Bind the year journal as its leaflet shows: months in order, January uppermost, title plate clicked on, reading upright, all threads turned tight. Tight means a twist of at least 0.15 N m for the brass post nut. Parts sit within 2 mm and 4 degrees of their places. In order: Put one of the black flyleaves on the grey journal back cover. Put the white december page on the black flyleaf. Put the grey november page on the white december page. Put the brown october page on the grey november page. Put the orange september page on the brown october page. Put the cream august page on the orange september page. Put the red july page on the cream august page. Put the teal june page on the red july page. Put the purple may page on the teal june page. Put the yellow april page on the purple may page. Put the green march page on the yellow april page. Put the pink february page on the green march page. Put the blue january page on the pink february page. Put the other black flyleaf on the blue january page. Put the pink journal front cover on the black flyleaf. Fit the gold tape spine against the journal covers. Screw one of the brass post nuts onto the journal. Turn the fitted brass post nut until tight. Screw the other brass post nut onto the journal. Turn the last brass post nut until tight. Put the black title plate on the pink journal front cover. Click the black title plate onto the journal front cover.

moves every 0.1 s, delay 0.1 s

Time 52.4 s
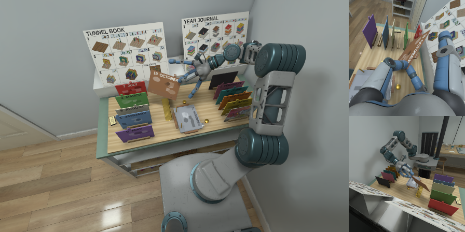C557 R512628388415552497526548584000t500493656i604500653m500508657r398500654e579564338 E490558

R522501479484518508500i496500502r505500502e520496475
R523503477484518508500e520497473
R523505474484517509500
R522508471484517510500i497500501
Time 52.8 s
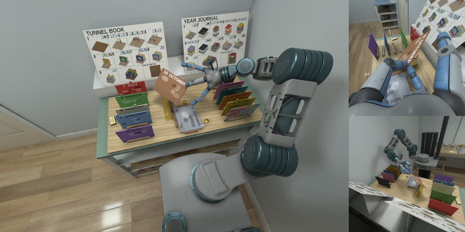C557 R522629378409541510538570560000t500493656i601500654m500508657r403500656e587561327 E490558

R522512468485517511500
R523517463485516511500i497500501
R524524459486516512500
R523529456486516513500
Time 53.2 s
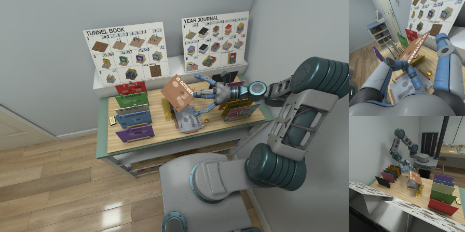C557 R531636363408529526537587533000t500493656i598500655m500508657r403500656e597564317 E490558

R520531457487514513500e536533484
R516531462488511512500e535538485
R512529470489508510500e528538489
R508526480490505508500
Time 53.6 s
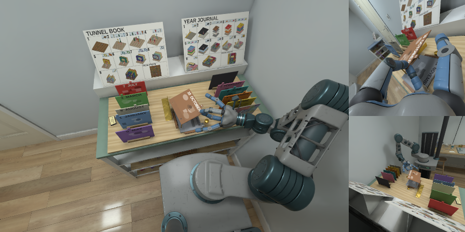C557 R538649347410518539524596511000t500493656i598500656m500508657r403500656e612579311 E490558

R504516489493502505500
hold
hold
hold
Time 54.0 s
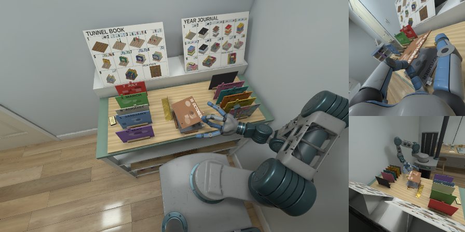C557 R539653344410516540520598505000t500493656i598500656m500508657r403500656e615585310 E490558

R500502500501503499500
R500505499502506499500
R499506499502507500500
R499506500502506500500
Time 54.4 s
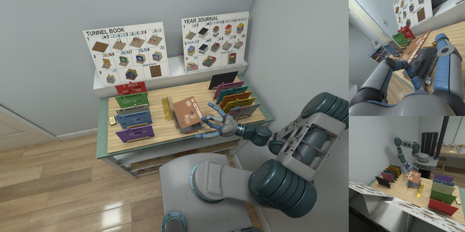C557 R539654345413516546521598505000t500493656i598500656m500508657r403500656e616587309 E490558

R500506500501504500500
R500505499
R500505500
R500505500
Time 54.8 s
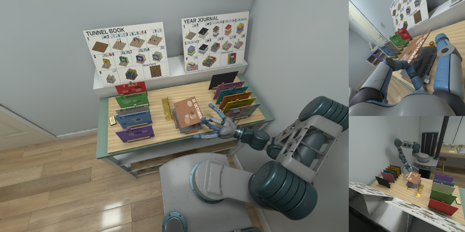C557 R539657344414516549521598505000t500493656i597500656m500508657r403500656e617590309 E490558

R500505500
R500504500
R500503500
Rt500521486m500466473
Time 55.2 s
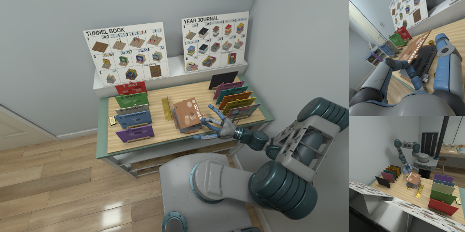C557 R539659344414516549521598505000t500493656i597500656m500508657r403500656e617592310 E490558

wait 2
R500501500t500516490i499500501m500473480
R500502500500501500500t500512493m500478485
R500506500501501498500t500509495m500483489
R500510500501500496500t500508496m500486491
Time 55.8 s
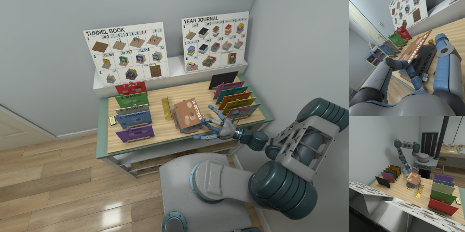C557 R539660344415516550521598505000t500492656i597500656m500508657r403500656e617593310 E490558

R500512500501500496500t500506497m500488493
R500511500501500496500t500505498m500489494
R500507500m500490495
Rt500504498i501500499m500491495
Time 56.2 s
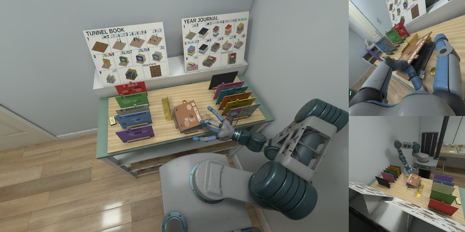C557 R539664344416520550527596507000t500491657i597500656m500508657r403500656e617595311 E490558

Ri502500499m500492495r498500499
Rt500504498i504500498r497500499
Rt500503499i503500499m500494497
R500500500499500498500t500501500i499500500m500498499r501500500
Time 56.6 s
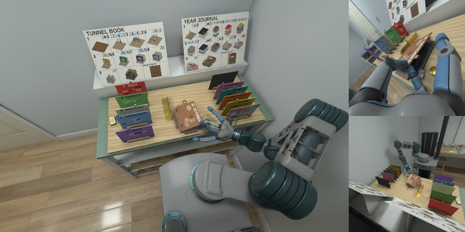C557 R539665344416520550527596507000t500491657i599500655m500509657r400500655e617595311 E490558

R500500500498500496500t500499500m500501500
R499500500496500492500t500497500i497500501m500503500
R500502500493500488500t500495500m500505500e480463496
R503503498492500486500t500492500i512500494m500508500r487500493
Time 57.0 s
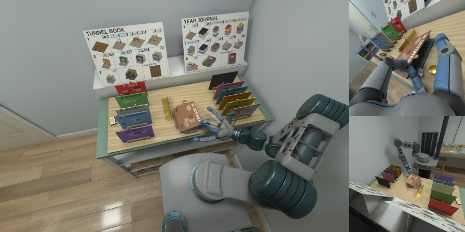C557 R539666344419533548538593501005t500488658i597500656m500512658r403500655e612585310 E490558

R506502496493500487500t500494500i515500492m500506500r484500491e479463486
R508500495494500489500i519500489m500503500r479500487e481467482
R509498494495500491500i514500490r485500490e484471481
R508495494495500492500i512500491r488500491e485473484
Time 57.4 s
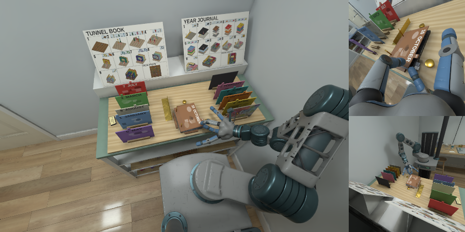C557 R543666342426550545552585493016t500482658i615500646m500518658r383500644e605571304 E490558

R507493497496499491500i508500493e481473483
R504486503500491488500i506500495e473470479
R501481509504482486500r498500498e471472481
R501478513506478485500i502500498e474476485
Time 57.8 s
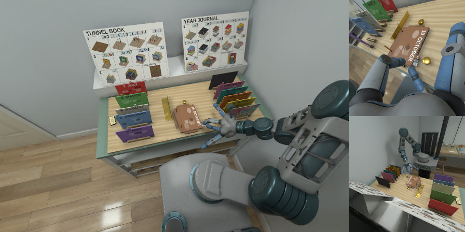C557 R545661343430562536566575500016t500482658i623500639m500518658r377500639e595559296 E490558

R502479514506477484500r499500499e477480488
R504479513506477484500e482482494
R504479513506478484500
R506480513506478484500
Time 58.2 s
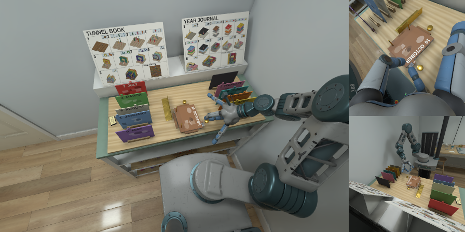C557 R547652348437576519577556530016t500482658i624500638m500518658r376500638e586551292 E490558

R508480513506477484500
R511481514506477484500
R514482515505478484500
R518482515505478484500
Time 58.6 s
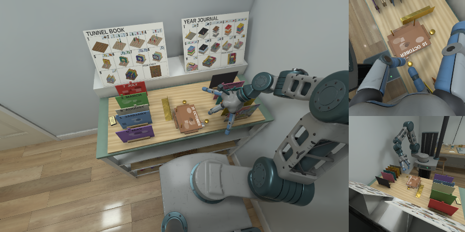C557 R552644353453588508573534560016t500482658i624500638m500518658r376500638e582548292 E490558

R523483515506478484500
R529486516506478483500
R535487518506478483500
R540488520505477485500
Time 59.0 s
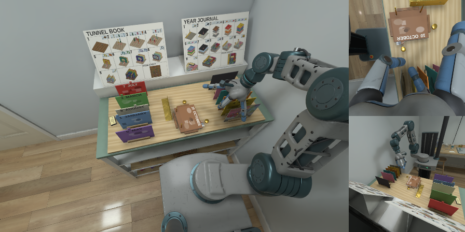C557 R565638360473596504555512583016t500482658i624500638m500518658r376500638e580547293 E490558

R544489522504476486500
R547491525504475488500
R549492528503474490500e508511522
R551494530502473493500e513516529
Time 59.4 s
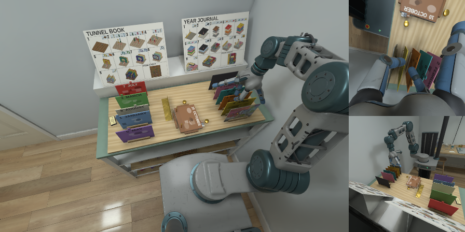C557 R585633370489599502522500598016t500482658i624500638m500518658r376500638e583549300 E490558

R552497531501473495500
R550503531500474496500
R544510528500477496500
R528523518500485497500
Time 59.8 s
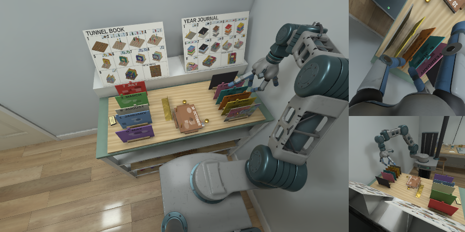C557 R606633382494600499484500599016t500482658i624500638m500518658r376500638e590557314 E490558

R511532507
R502531501
R500525500
R501514500
